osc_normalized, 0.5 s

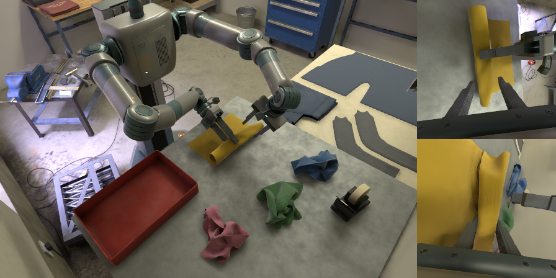R 634 -14 42, 87 1 -50, 50 1 87, 43. L 670 59 102, -50 -1 -87, -87 -1 50, 60. Base. Camera 1134 -585 887, -51 45 -73, 70 71 -5

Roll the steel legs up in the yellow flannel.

[0.000, -0.003, 0.000, 0.000, 0.000, 0.000, 0.48, -0.126, -0.125, -0.218, 0.002, 0.005, -0.012, 0.06, 0.000, 0.000, 0.000]
